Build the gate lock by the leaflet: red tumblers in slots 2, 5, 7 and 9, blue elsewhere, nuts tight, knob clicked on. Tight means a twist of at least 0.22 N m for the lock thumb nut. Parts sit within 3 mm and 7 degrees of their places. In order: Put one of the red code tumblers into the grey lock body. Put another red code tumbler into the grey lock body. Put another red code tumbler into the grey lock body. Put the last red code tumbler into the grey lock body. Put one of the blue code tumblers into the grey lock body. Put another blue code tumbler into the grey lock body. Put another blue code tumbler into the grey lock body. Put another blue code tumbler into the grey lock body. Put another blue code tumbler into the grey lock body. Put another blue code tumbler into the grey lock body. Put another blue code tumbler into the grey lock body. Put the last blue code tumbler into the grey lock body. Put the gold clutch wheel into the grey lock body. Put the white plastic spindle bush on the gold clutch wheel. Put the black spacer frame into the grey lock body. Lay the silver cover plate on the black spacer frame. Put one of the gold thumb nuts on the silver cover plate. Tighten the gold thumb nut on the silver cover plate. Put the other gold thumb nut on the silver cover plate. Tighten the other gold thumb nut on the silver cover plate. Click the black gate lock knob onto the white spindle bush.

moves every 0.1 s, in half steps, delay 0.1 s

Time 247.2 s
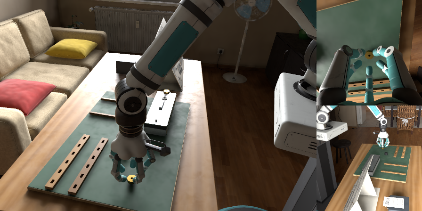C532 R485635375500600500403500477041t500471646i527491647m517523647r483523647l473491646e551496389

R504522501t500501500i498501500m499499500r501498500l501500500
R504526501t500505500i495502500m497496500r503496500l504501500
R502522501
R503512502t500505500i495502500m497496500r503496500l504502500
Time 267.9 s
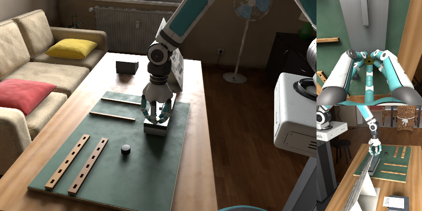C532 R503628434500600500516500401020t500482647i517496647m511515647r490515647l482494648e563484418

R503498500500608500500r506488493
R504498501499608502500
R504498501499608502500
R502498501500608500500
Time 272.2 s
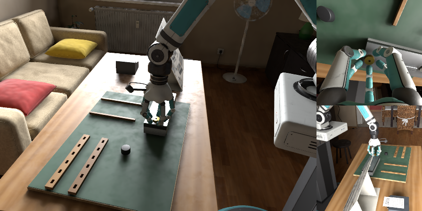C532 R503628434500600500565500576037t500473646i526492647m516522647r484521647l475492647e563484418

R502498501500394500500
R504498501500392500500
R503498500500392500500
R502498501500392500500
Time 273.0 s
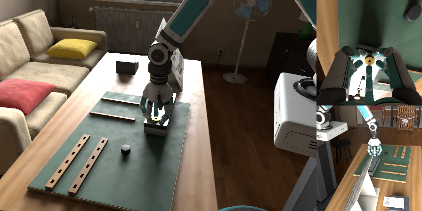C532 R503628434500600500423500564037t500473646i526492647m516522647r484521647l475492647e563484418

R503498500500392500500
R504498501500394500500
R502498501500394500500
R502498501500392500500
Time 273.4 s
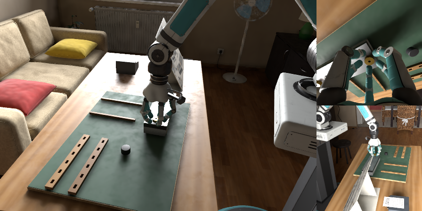C532 R503628434500600500401500489037t500473646i526492647m516522647r484521647l475492647e563484418

R502498501500392500500
R503498500500392500500
R502498501500392500500
R502498501500394500500
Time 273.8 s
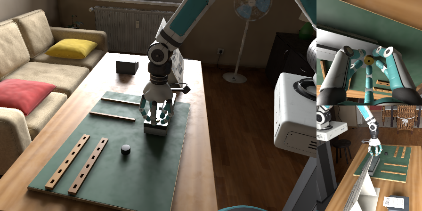C532 R503628434500600500439500421037t500473646i526492647m516522647r484521647l475492647e563484418

R503498502500394500500
R504500501500392500500
R503500500500392500500i499500500m499498500r501499500l502500500
R503498500502392501500t500504501i495501500m497495500r503496500l505502500
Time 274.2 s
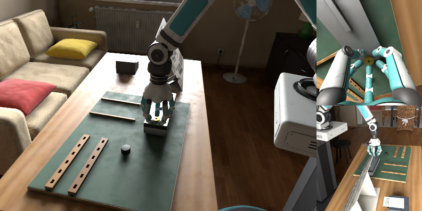C532 R503628434500600500513500401037t500473646i526492647m515522647r485521647l475492647e563485418

R502498501502394501500i495502500l506502500
R502498501500394500500t500505500i495502500m497495500r503496500l506502500
R502498501500394500500t500506500i495502500m496495500r503495500l506502500
R503498502500420500500t500506500i495502500m496495500r503495500l506502500
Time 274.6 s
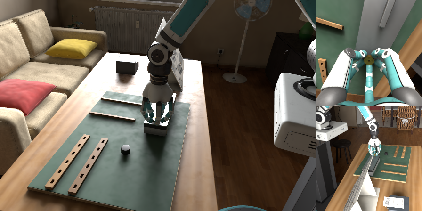C532 R503628434500600500580500440025t500479647i520494647m512516647r488517647l481494648e563484418

R504498501500462500500t500506499i494502499m496495499r504495499l502500499
R504500501500518500500t500503498i496501498m498496498r503497498l505502497
R503500500500570500500t500506496i491502495m496492495r507494495l510504494
R503500500499600502500t500508495i489503493m493490493r508491493l514505492
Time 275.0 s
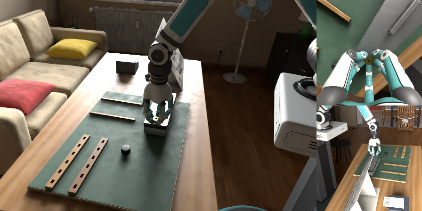C532 R503629434500600500569500427020t500481647i519493647m511514647r490515647l482495647e563484418

R503500502499608502500t500509495i488505493m492491493r507490493l515504492
R503498502500608500500i488505493m491491493l515502493
R503498502500606500500
R504498501500606500500
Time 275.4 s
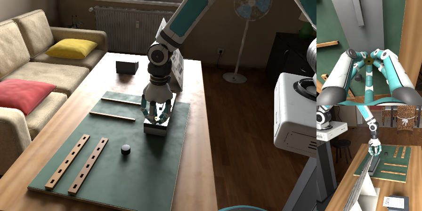C532 R503629434500600500506500400020t500481646i518494646m511514647r489514646l482495647e562484418

R504498501500608500500
R504498501500608500500
R504498501500608500500
R504498501500608500500
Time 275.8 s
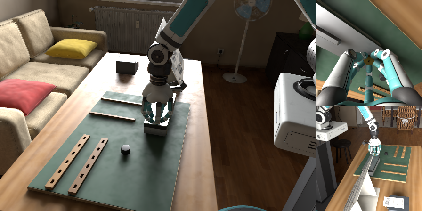C532 R503629434500600501433500426020t500481646i518494646m511514647r489515646l482495647e562484418

R504498501499608502500
R504498501499608502500m491491493l515501492
R504498501498608499500
R504498501498606499500
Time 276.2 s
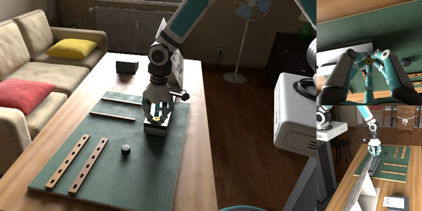C532 R503629434500600500400500496020t500482646i518495646m511514647r489515646l482495647e562485418

R504498501500606500500
R504498501500608500500
R504498501499608502500
R504498501499608502500
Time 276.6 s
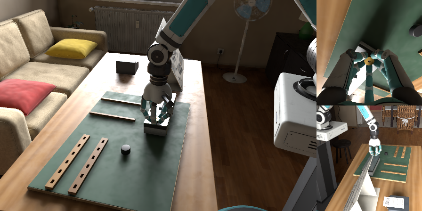C532 R503629434500600500427500569020t500482646i518495646m511514647r489515646l483495647e562485418

R504498501500608500500m490491493r507490494l515500493
R503498500500608500500
R503498500500608500500
R503498500499608502500
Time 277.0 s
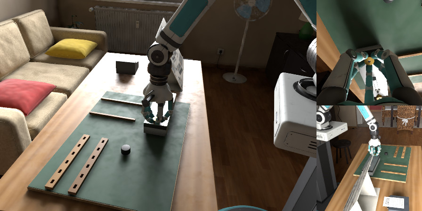C532 R503629434500600501499499600020t500482646i519495646m511515647r489514646l483495647e562485418

R503498500499606502500
R503498500500606500500
R503498500500608500500
R503498500500608500500
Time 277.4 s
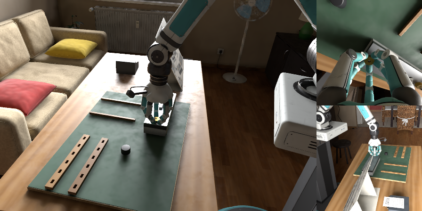C532 R503629434500600500570500571020t500482646i519495646m511515647r489514646l483495647e562485418

R503498500499608502500
R503498500499608502500
R503498500500594500500t500505498i492502496m493494496r505493496l510500496
R503498500500554500500t500501499i498500499m498499499r501499499l502500499
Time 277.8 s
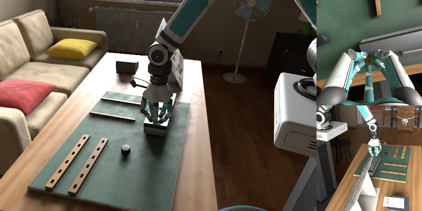C532 R503629434500600500600500503020t500481646i519495646m510514647r489514646l483494647e562485418

R503498500500518500500t500500499i501500500m500501500r500501500l499500500
Rt500500499m500501500r499501500
Rt500499500m500501500
Ri501500500m500501500r499501500l499499500
Rt500497500i503499500m502503500r498503500l496498500
Rt500494500i506498499m504506499r496505500l493497499
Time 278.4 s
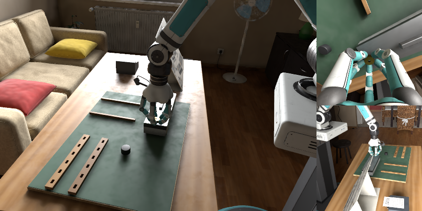C532 R503629434500600500600500495025t500479646i521494647m512516647r488516646l481494647e562485418

Rr497505500
Rt500497500i503499500l496499500
Rl499500500
hold
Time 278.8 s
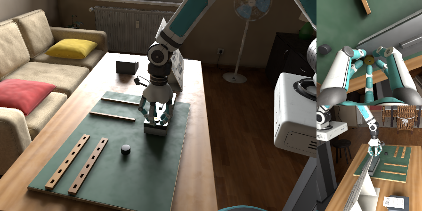C532 R503629434500600500600500495037t500473646i526492646m516522646r485521646l475492647e562485418

Ri499500500
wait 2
R502498501500456500500
R502496501500412500500
R503496502500396500500
R503498502500394500500
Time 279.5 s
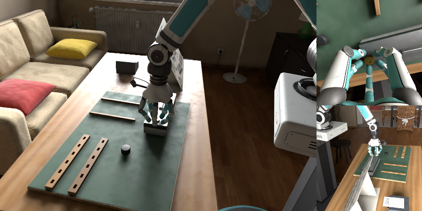C532 R503629434500600500593500536037t500473646i525492646m516522646r485521646l475492647e562485418

R502498501500392500500
R502498501500392500500
R502498501500394500500
R503498502500394500500
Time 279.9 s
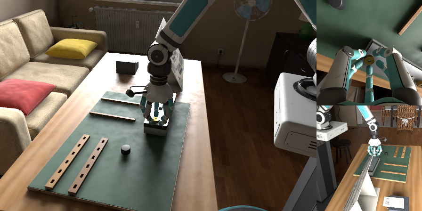C532 R503629434500600501540499592037t500473646i525492646m516522646r485521646l475492647e562485418

R503498500500394500500
R503498500500394500500
R502498501500392500500
R503498502500392500500
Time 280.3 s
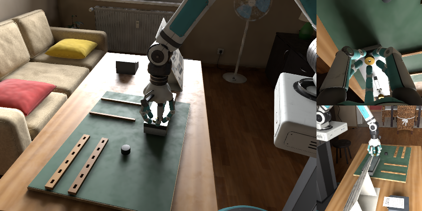C532 R503629434500600501463499593037t500473646i525492646m516522646r485521646l475492647e563484418

R503498502500394500500
R502498501500394500500
R502498501500394500500
R502498501500394500500
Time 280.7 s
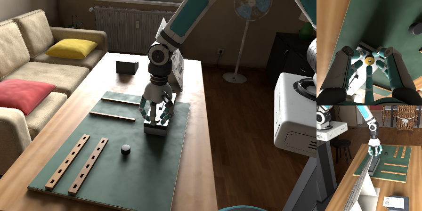C532 R503629434500600500408499539037t500473646i525492646m516522646r485521646l475492647e563484418

R503498500500392500500
R503498500500392500500
R503498500501394498500
R502498501501394498500
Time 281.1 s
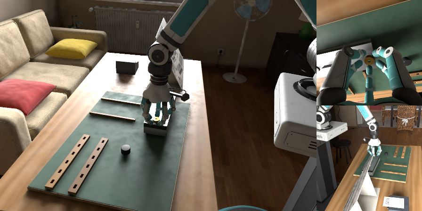C532 R503629434500600500408500462037t500473646i525492646m516522646r485521646l475492647e563484418

R502498501500394500500
R503500502500394500500
R503498502500392500500
R503498500500392500500
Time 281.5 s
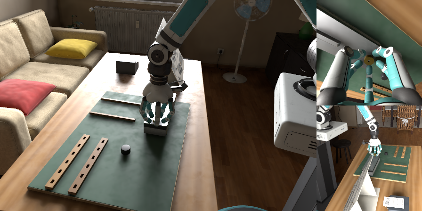C532 R503629434500600500462500407037t500473646i525492646m516522646r485521646l475492647e562485418

R503498500500394500500r500499500l501500500
R503498500500394500500t500504500i496501500m498497500r502496500l504501500
R502498501500394500500r503496500l505501500
R502498501500392500500t500504500i495501500m498497500r503496500l505502500
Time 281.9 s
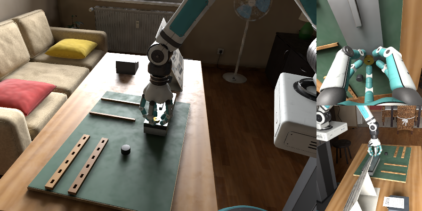C532 R503629434500600500548500412032t500476646i523493647m515520646r486519647l477493647e562485418

R503498502500392500500t500504500i495501500m497497500r503496500l505502500
R503498502500420500500t500504500i495501500m497497500r503496500l505502500
R502500501500464500500t500504500i495502500m497497500r503496500l505502500
R503500500t500499500i495502500m498496500r500500499l501500499
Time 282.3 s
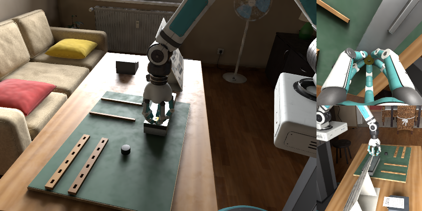C532 R503629434500600500587500451025t500480647i519494647m512517646r488516647l481494647e562485418

Ri499500500m498496500r500500499l500500499
R504500501499528502500t500505497i493502496m497496497r505493496l508503496
R503500500499570502500t500512495i485505491m492489493r510486492l516506492
R502498501500600500500t500514494i482507489m490487490r512483490l520506489
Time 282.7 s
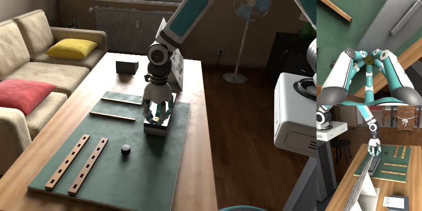C532 R503629434500600500580500439022t500480646i517493647m511515646r489516647l482494647e562485418

R502498501500608500500t500513494i482508489r511483489l520506489
R503498500500608500500t500515492i479509486m488484488r512479486l523506486
R504498501500608500500t500516491i477510484m486483486r513477484l525506484
R502498501500608500500i477511484
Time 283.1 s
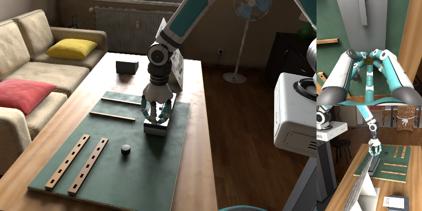C532 R503629434500600500513500401020t500482646i516493646m511514646r491516647l483495647e562485418

R502498501500606500500i478511485m487483487r512477484
R503498502500606500500
R503498502500608500500
R503498502499608502500
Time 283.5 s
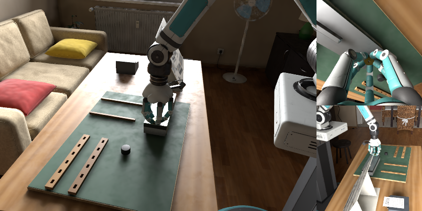C532 R503629434500600500439500421019t500482646i516493646m510514645r491516647l483495647e562485418

R504498501499608502500
R504498501500608500500
R503498502498608499500i478512485m487483487r511476484l526505484
R503498502500608500500
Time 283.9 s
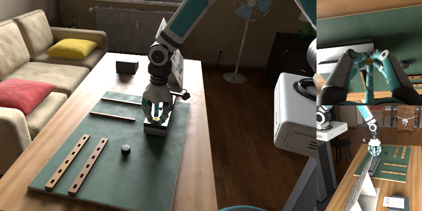C532 R503629434500600501401500489019t500482646i516494646m510514645r491516647l483495647e562485418

R504498501500608500500
R504498501499606502500
R504498501499606502500
R504498501500608500500
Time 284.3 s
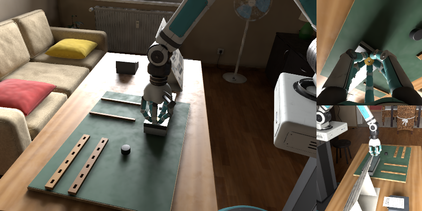C532 R503629434500600500422500563020t500482646i516494646m510514645r490515647l483495647e562485418

R504498501500608500500
R504498501499608502500
R504498501499580502500i479512485r511475483
R504498501500538500500
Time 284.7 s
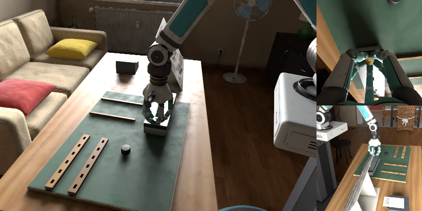C532 R503629434500600500489500599019t500482646i516494647m511514645r491516647l483495647e562485418

hold
Ri479513485m487484488r510474483
hold
R504498501500528500500
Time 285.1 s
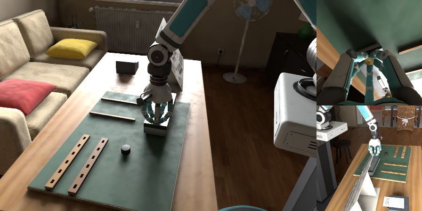C532 R503629434500600500498500600019t500482646i516493647m511514646r491516647l483495647e562485418

R504498501500570500500i480514486l526504484
R504498501499574502500
R503498500499542502500
Rt501516491i480516485m485486488r509474483l526502484
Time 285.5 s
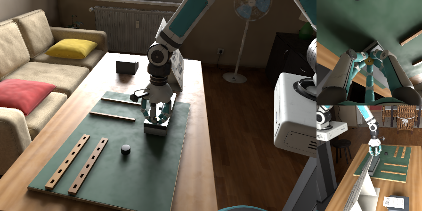C532 R503629434500600500536500593020t500482646i517492647m512513646r491515646l484496646e562485419

R502498501
Rt501515491i480517485m483486487r512477484l526500484
R502498501500524500500t501515491r515480484l526499484
R502498501500568500500
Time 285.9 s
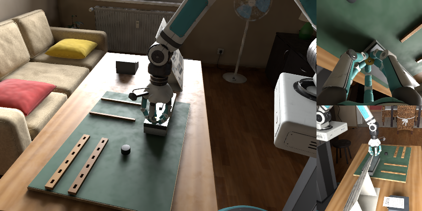C532 R503629434500600500539500592019t500483646i517493647m513513646r487511646l484497646e562485418

R502498501500578500500t501515491i480517485m482486487r516481484l526498484
R503498502500546500500
Rt501515491i480519484m481488488l527497484
hold
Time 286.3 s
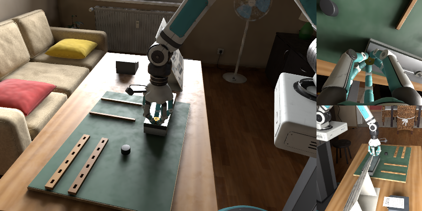C532 R503629434500600500572500570019t500483646i517491647m514513646r489512646l484497646e562485418

Rt501515491i480521484m480489487r515480484l527495484
R502498504500522500500t501518488i475522478m476484482r519477479l531496479
R502498504500564500500t501519488i474523478m475483481r519476478l532496478
R502498504500580500500t501519488r520476478l533496478
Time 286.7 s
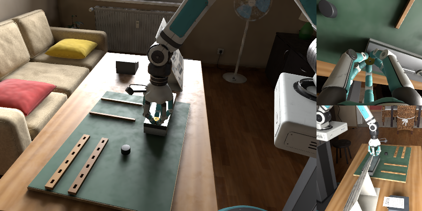C532 R503629434500600500579500561019t500483645i517491647m514513646r489513646l484497646e562485418

R502498504500552500500t501519488l533495477
Rt501519488i475525477m474485481r519475477l533494477
Rt501519488i475526477m473486481r518474477l533492477
Rt501519488i476527477m472487481l533491477
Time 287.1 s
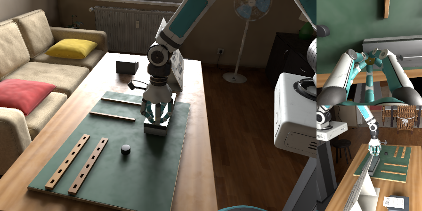C532 R503629434500600500594500535019t500483645i516490647m515512646r491514646l484498646e562485418

R503496505500498500500t501512494i482517487m483489490r511483488l523497487
R503496505500488500500t500502499i497503499m497498499r502497499l504499499
R503494505500484500500t500499500i501500500m501500500r500501500l499500500
R502496504500490500500m500501500
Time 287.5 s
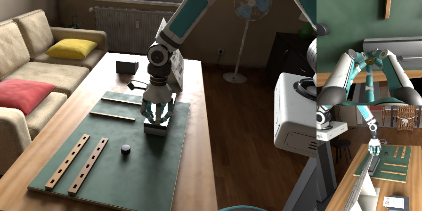C532 R503629434500600500591500541021t500482646i517489647m515512646r490514647l483498647e562485418

R503496502t500500499m500501499r501501499l500500499
Rt500500499i501501499r501501499l501499499
Rt500497499i504500500m502503500r499503499l498498499
Rt500492499i510500499m503508500r495508499l492495499
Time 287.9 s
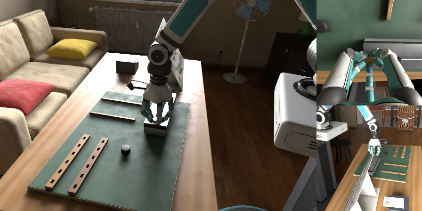C532 R503629434500600500590500543025t500479646i519489647m516514646r489517646l481497646e562485418

Rt500488500i511500499m503510501r493509500l488493499
Rt500493501i508501500m501508501r494506501l492495500
Ri503501500l496497501
R502492501t500498501i503500500m501504500r497503500l497498501
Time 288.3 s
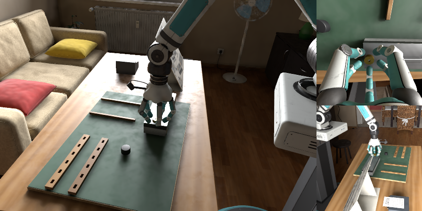C532 R503628434500600500590500543043t500470646i529490646m518523647r483524646l471491646e563484418

R500476500i503500500
R490468487499496502500i502500500r499502500l499500500
R468480460499488502500
R446492439500484500500r500500501
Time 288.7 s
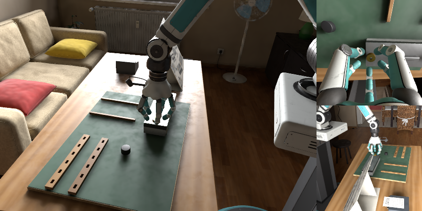C532 R499624430499600500588501547048t500468647i531490646m519526646r481526646l469490646e564483416

R436498429501482498500r500499500
R435498428500482500500r500499500
R437498428499480502500t500504499i496502499m497496499r503496498l505501499
R442506434499482502500t500501500i500500501m500500501r501500500l500500501
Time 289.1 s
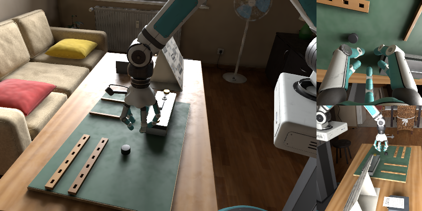C532 R485624415500600501581499558047t500469646i530490646m519525646r481525646l470490646e557488409

R454526446499486502500i500500501
R467542461499490502500m501501501r499501501l499500501
R484546482
R498536496
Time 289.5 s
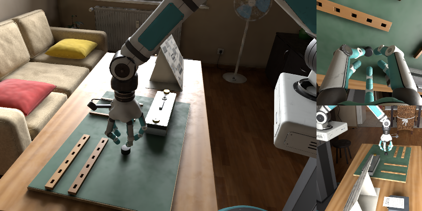C532 R477632406500600500576500564046t500469646i530490647m519525647r482525647l470490647e549496405

R504518501
hold
R503498502500500500500
hold
hold
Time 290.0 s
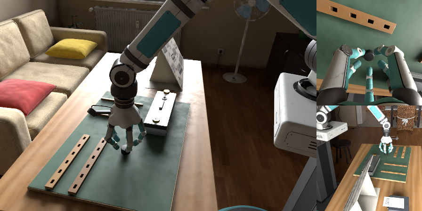C532 R477634406500600500576500564046t500469646i530490647m519525647r481525647l470491647e548498405

hold
hold
R504510498
R506522499t500501500i497501499m498498499r501498500l503501499
R506526499t500505500i494502500m496495500r503496500l506502500
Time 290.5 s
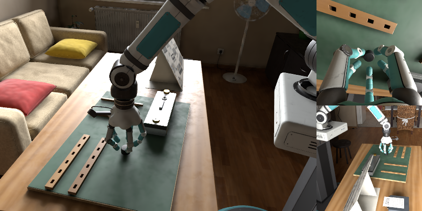C532 R478637406500600500576500564046t500469646i530490647m519525647r482525647l471491647e547499405

R503520500r503496500
R503510500t500505500i495502500m497496500r503496500l505501500
Rt500505500i494502500m496495500r503496500l506502500
Rt500505500i494502500m496495500r503496500l506502500
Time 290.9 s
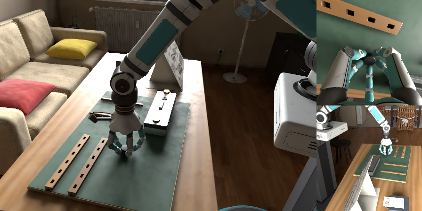C532 R478640406500600500576500564033t500476647i523493647m514520647r485520647l477493647e546501405

R503498502t500505500i494502500m496495500r503496500l506502500
Rt500505500i498500499m499499499r503495500l502501499
Rt500499500r502497500
Rt500505497i491503495m494492495r505494496l510503495
Rt500510494i484505492m490486492r508489492l517505492
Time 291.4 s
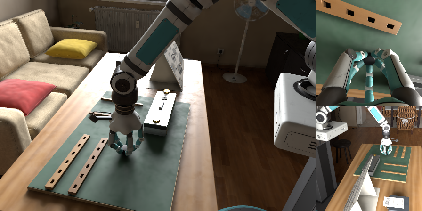C532 R478640406500600500576500564028t500478647i521493647m513518647r487517648l479493647e546501405

hold
Rl515505492
R503494500
R502476501t500510495i485505492r508489493l516505491
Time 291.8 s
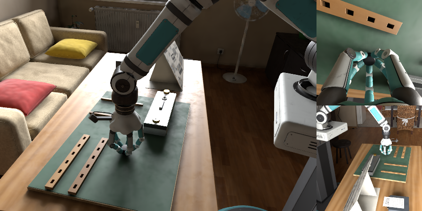C532 R478640406500600500576500564025t500479646i520493647m512517647r488517646l481494647e546501405

R502456501i484505492m491487492
R502434501m490486492
R506420505t500511495i484506492r508488492l517505491
R515426527500502500500i483506491
